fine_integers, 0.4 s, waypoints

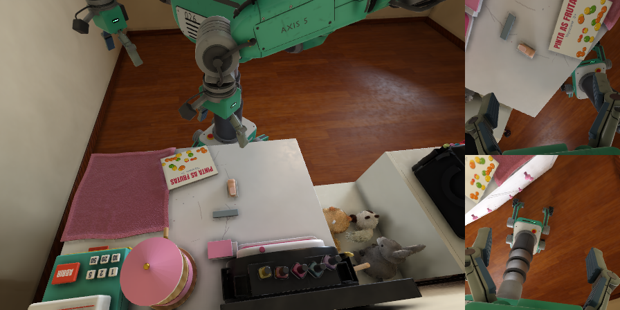R 395 -64 284, 0 0 -100, 0 -100 0, 116. L 401 321 229, 0 0 -100, 0 -100 0, 116. Base. Camera 665 565 637, -45 -36 -82, -63 78 0
39500,-6370,28358,31409,13,-18,11600,40134,32067,22884,31411,-4,-55,11599,0,0,0

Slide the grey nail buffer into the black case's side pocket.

39550,-6403,28330,31404,12,-14,11600,40170,32040,22870,31411,-4,-16,11600,-712,1000,-902
